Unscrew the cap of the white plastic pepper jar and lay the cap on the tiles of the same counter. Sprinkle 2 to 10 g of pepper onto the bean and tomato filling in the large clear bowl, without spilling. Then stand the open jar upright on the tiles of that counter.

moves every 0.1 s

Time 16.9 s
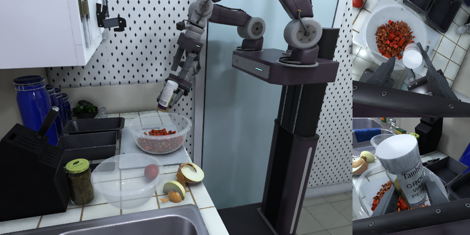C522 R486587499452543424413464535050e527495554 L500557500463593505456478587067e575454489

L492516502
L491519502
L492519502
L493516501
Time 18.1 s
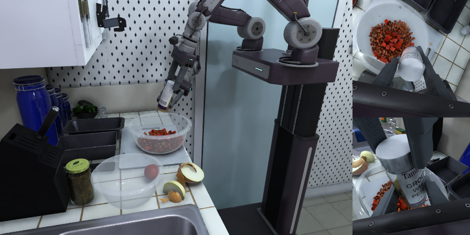C522 R486587499452543424413464535050e527495554 L494568501464593505456478587048e565461491

R501499500 L501499500500500500460
L501499500500500500490
L502499500500500500490
R501499500500500501500 L502499500500500500490
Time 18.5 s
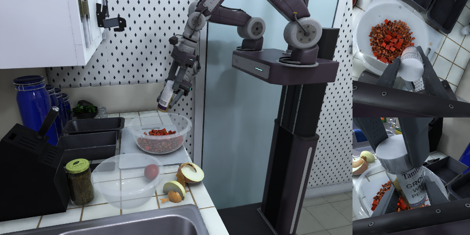C522 R486587499452543423413464534050e527495554 L494568501464593505456478587047e565461491

hold
hold
L501499500500500500500
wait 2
L502499500504490499500
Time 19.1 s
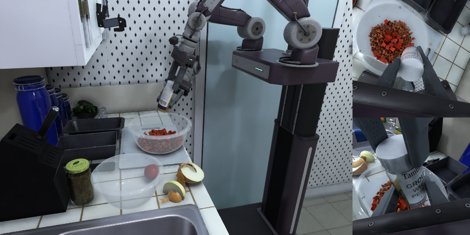C522 R486588499452543423413464534050e527495554 L494569501463593505455477587047e565461491

L502499500509477499500
L501498501515463498500
L501498501519453497500
L501499500520449497500
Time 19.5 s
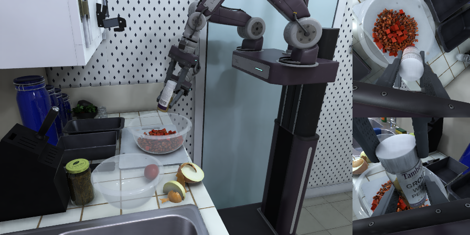C522 R485587499452543423413464534050e526495554 L494568501463593505417465544047e566461491

L502499500521448497500
L502499500521448497500
L501498501521448497500
L501498501521448497500
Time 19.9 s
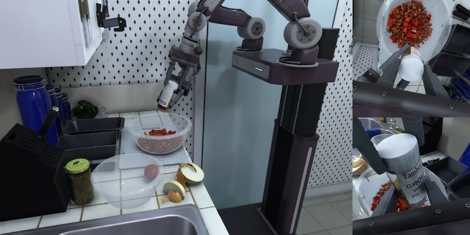C522 R486587499452542423413464535050e527495554 L494568501463593505412467465047e566461491

L501498501521448497500
L501498501521449497500
L501498500521449497500
L501498500521448497500
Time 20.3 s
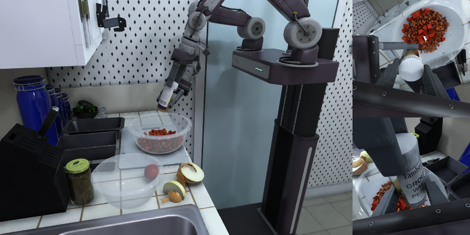C522 R485587499452543424413464535050e527495554 L495568501464593505461490409047e566461491

L501498500521448497500
L501498500520448497500
L501498500520448497500
L501498500521448498500
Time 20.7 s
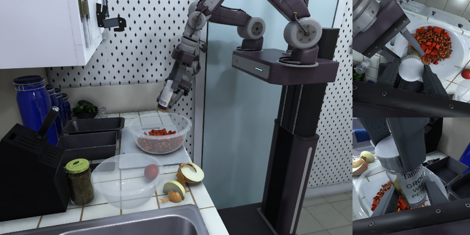C522 R485587499452543424413464535050e527495554 L495568501464593505534518408047e566461491

L501498500521448498500
L501498500520448497500
L501498500520449497500
L501498500520449498500
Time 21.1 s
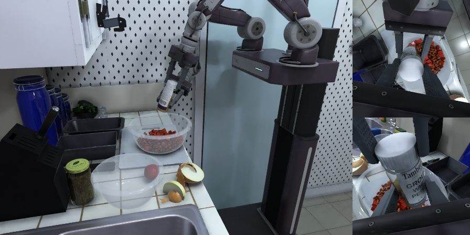C522 R485587499452543424413464534050e527495554 L495568501464593505586536463047e566461491

L501498500520448498500
L501498500521448497500
L501498499521448497500
L501498499520448497500
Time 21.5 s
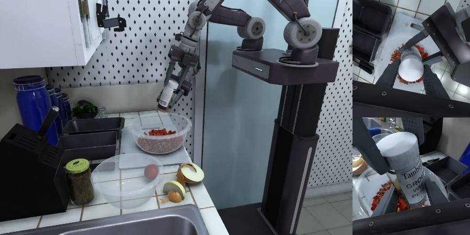C522 R486588499452543424413464534050e527495553 L494568501464593506585531542047e566461490

L502498499519449497500
L502498500517456498500
L502498500513466499500
L503496500507481499500
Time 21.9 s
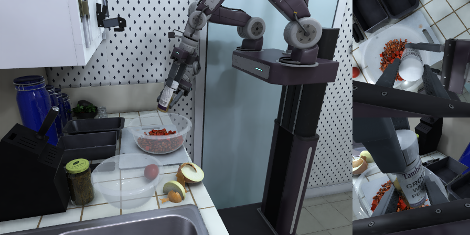C522 R486588499452542424414463535050e527495554 L495567501463593505548514586047e566460491

L504492500503493499500
L507486499
L509482498
L508483499
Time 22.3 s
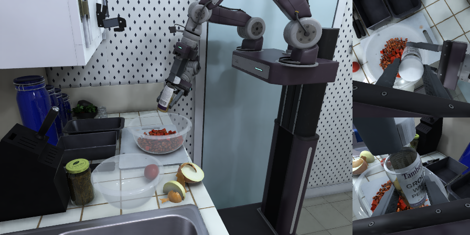C522 R486588499452542423414463535050e526495554 L497561500463593506546513588047e570457490

L506488500
hold
L502498500
R501499500
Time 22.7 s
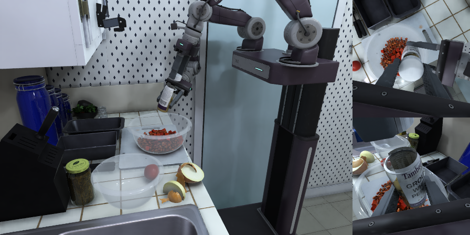C522 R486588499452542423414463535050e527495554 L498559500464593505546513588047e572456490

hold
hold
L501501489500498499500
L501503477500496498500
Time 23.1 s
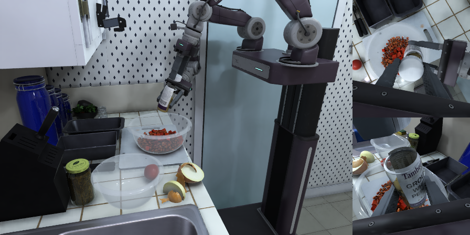C522 R486587499451542423414463535050e527495554 L498560498465593505545512589047e572456489

L500506463501493496500
L499508454501491495500
R499499499500499501500 L500511449501491494500
R498499498501499502500 L500514449500491494500
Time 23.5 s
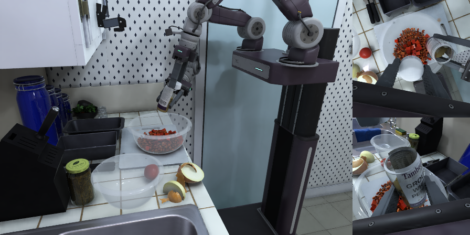C522 R485587499452542423414463534050e526496554 L497563481470595504536508593047e568459481

R495499496502498505500 L499521453500490494500
R491499494502497508500 L498529457500491494500
R487499493503496511500 L497536461500492495500
R485499492504495512500 L497540464500492495500
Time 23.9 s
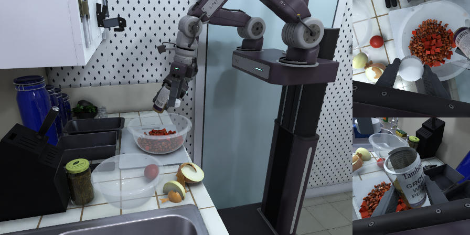C522 R481588496451539422417451528050e526498553 L496577461480598502523503597047e560468472

R485499492504495513500 L497542465500491495500
R485498492504495513500 L496542466499492496500
R485499491504495513500 L496542467499492496500
R485498491504495513500 L497543468500492496500
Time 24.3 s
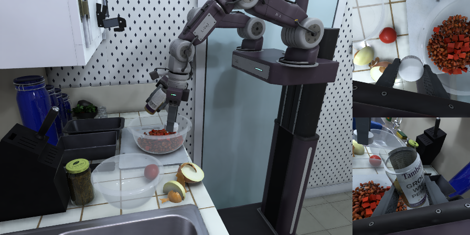C522 R474588492450535421426435518050e525502552 L494595447487599500512501599047e551484464

R485499492503495513500 L497545470500493496500
R485499492503495513500 L498546474500494497500
R485499492504495513500 L498546481499495498500
R485498492504495513500 L499544487499496499500
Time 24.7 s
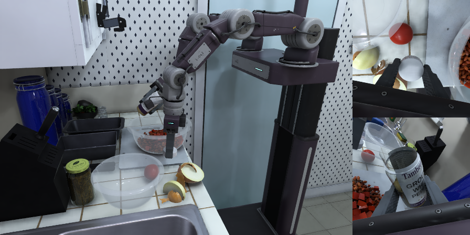C522 R467588488450529419439421509050e525508552 L493614436492600501504500600047e547506457

R485498492504495513500 L500540493499498499500
R485499492504495513500 L501535497
R485499492504495513500 L500528499
R486499492504495513500 L500520501
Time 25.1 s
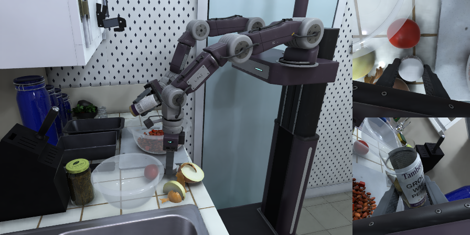C522 R460588484451525416454411500050e524515552 L493628435493600500503500600047e547524456

R486498493503496512500 L501513501
R488498493503496511500 L502508501
R491499495502497508500 L502503501
R494499497502498506500 L502502501
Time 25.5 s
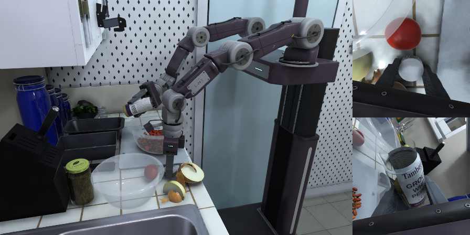C522 R455588481453521415467406495050e525523552 L493631435493600500503500600047e548530456

hold
hold
hold
hold
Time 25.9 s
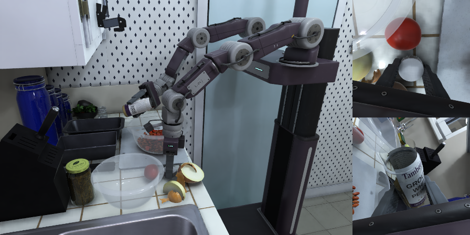C522 R454588480453521414469405494050e525524552 L493631435493600500503500600047e548531456

L502502501500499500513
hold
L502502502500500501500
hold
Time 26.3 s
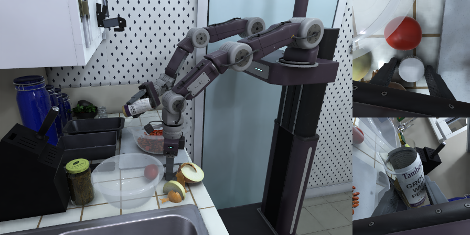C522 R454588480453521414469405494050e525524552 L493632435493600500502500600060e548531456

hold
R501498501500500502500 L501493501
R501497501501499503500 L501487501
R501497500503498505500 L501477501501501501500
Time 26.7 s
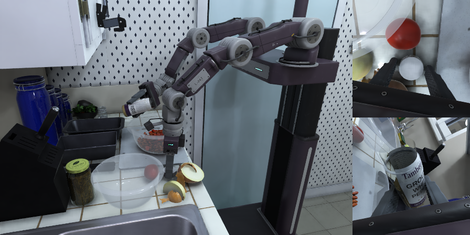C522 R454587480453521414472404492050e525524552 L493629435492600500502500600060e548527456

R501497501504498507500 L502467501501502503500
R502496500505498509500 L503458502502504505500
R502496500505498509500 L503454505503505507506
R502495500505498509500 L505457510504507509500
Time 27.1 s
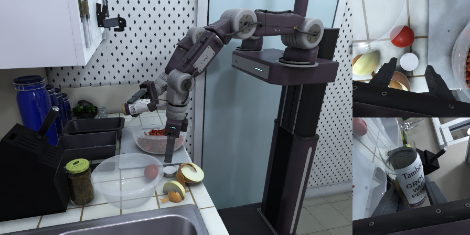C522 R454587480453521414484402485050e525523552 L493612436484599504508498600066e548506454

R502495500504498509500 L507463514504509511513
R502496500505498509500 L509470519505510512500
R503497500505498509500 L511475523506510513508
R503497500505498508500 L513478525506511514500
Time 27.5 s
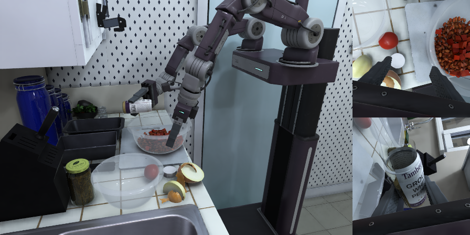C522 R455586479453521414497403478050e525522551 L497600444467593513523494597081e554488453

R503497499505498508500 L514479526506512515507
R503496499505498509500 L514480526506512515500
R503496499505498509500 L513480526506512515508
R504496499505498509500 L512479527506512516500
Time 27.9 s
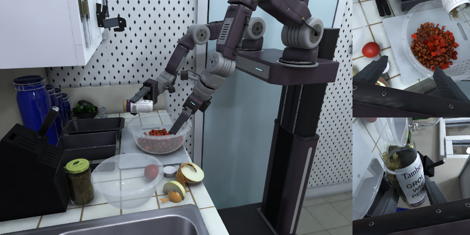C522 R455585479453521415510405471050e525520551 L502591454451583527540494592096e560479452

R504497499504498509500 L512478527506511516507
R504497499504497509500 L513478526506511516500
R504497499505497508500 L513478526506512515505
R503497500505498508500 L512480524506511514500
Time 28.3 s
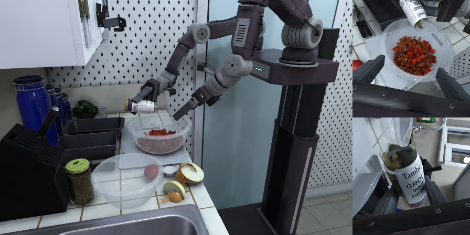C522 R457584478453521414523409465050e525519550 L507582464440569541555498584108e564475449

R503497500504499507500 L510483521505509512500
R503497500502499505500 L508489515504506508500
R502498500501499503500 L505493509502504504500
L503497505501502502500
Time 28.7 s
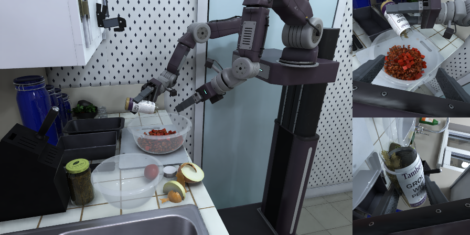C522 R457583477453521414530412462050e525518550 L509578469437560548561500579108e566476447

hold
hold
hold
hold
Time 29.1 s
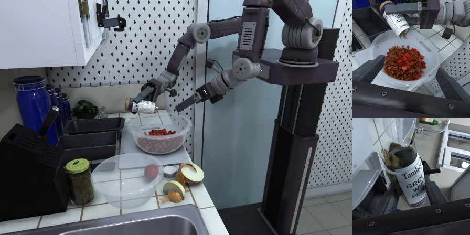C522 R457583477453521414530412462050e525518550 L509579469437560549561500579108e566476446

hold
R502498501
hold
hold
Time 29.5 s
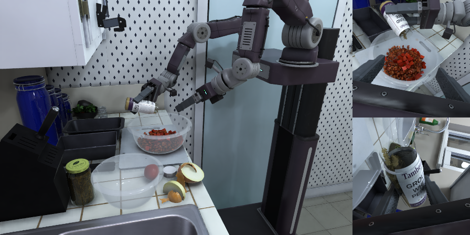C522 R457583477453521414530412462050e525518550 L509579469437560549561500579108e566476446

hold
R501499502
hold
hold
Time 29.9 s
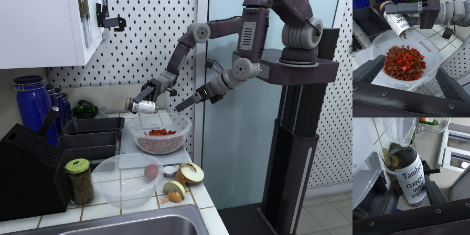C522 R457583478453521414530412462050e525518550 L509579469437560549561500579108e566476446

hold
R492496498502500503500
R488495497503499506500
R509495500504498507500
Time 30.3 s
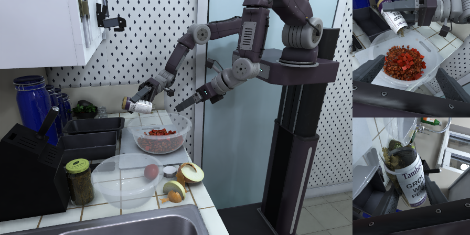C522 R454582477453521414535415460050e525520550 L509579469437560549561500579108e566476446

R530495505504499506500
R511495501502499504500
R483497496
R495499500
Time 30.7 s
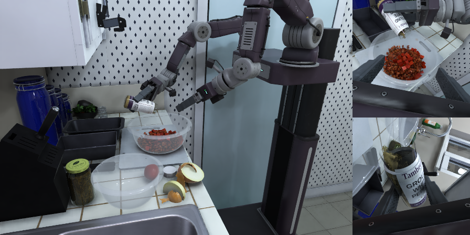C522 R456581476453521414539418459050e525517549 L510578469436560549561500579108e566476446

R520499506
R507499503
R482498496 L502498501
R496498500
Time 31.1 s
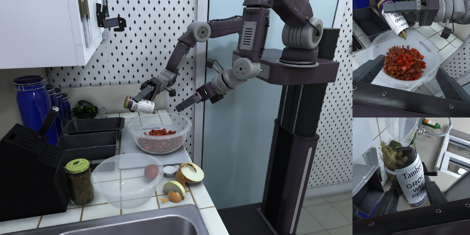C522 R456581476453521414539418459050e525517549 L509578469436560549561500579108e566476446

R523499507
R516501506498502497500
R493502500496501494500
R487502499
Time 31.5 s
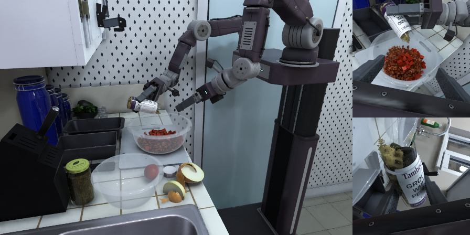C522 R459582477453521414534415461050e525516549 L509578469436560549561500579108e566476446

hold
hold
hold
hold
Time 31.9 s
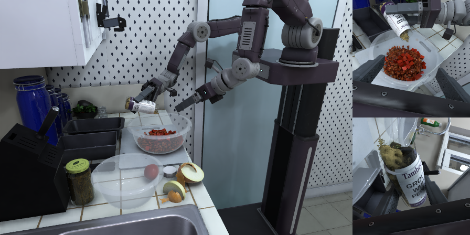C522 R458583477453521414534415461050e525517550 L509578469437560549561500579108e566476446

hold
hold
hold
R492496498502499504500
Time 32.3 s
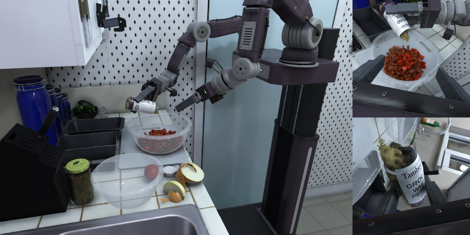C522 R458583477453521414534415461050e525517550 L509578469437560549561500579108e566476446

R488494496504499508500
R509496501504499506500
R530497506
R510498502
